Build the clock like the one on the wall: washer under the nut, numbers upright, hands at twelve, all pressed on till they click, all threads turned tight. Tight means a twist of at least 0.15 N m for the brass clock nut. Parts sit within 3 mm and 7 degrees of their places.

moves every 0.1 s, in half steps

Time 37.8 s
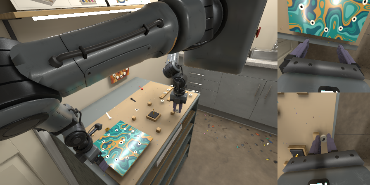C531 R556642429500600500587500450023e562546497 L449637341511598514580500440094e464513286

R526500569500572500500
R526502569500572500500
R526508563500568500500e584480543
R517522545500554500500
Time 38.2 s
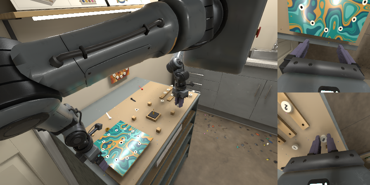C531 R562643443500600500550500413023e581543509 L449637341511598514580500440094e464513286

R508532525500536500500
R505528509500518500500
R500516503500506500513
R500508500
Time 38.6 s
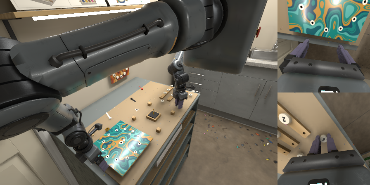C531 R563648445500600499539499408023e587544510 L449637341511598514580500440094e464513286

hold
hold
hold
hold
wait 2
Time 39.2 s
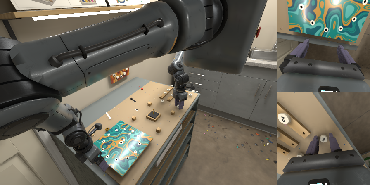C531 R563648445500600499539499408036e587544510 L449637341511598514580500440094e464513286

R500474500
R498446499500498500500
R496424499499496502500e485466511
R486420491499494502540e467462509
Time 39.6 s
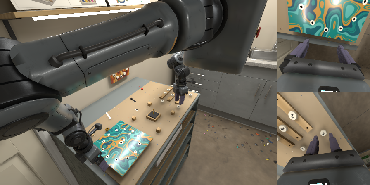C531 R562636445499600499541499409036e586540512 L449637341511598514580500440094e464513286

R455440470499490502540
R421466448497484503540
R402484434496482505540
R396494432496480505540
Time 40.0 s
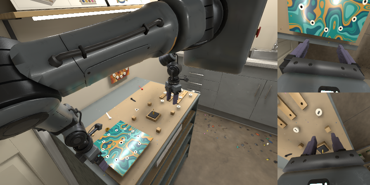C531 R545629433497600496551499414056e568538506 L449637341511598514580500440094e464513286

R394500430496480505540e408504439
R393500429495480506531e417500437
R394500430495480506500e427498437
R396500432496480505500
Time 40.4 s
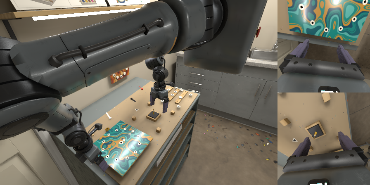C531 R521629418494600493564498423094e549539492 L449637341511598514580500440094e464513286

R394498430495480506500
R394500430495480506500
R399508434495480506500
R408516439496480507500
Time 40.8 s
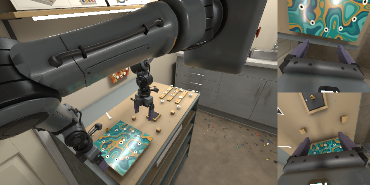C531 R498630403492599488575498434094e537539476 L449637341511598514580500440094e464513286

R440532460496484507500e477504452
R473544483498488506500
R494532498
R500512500499498502500
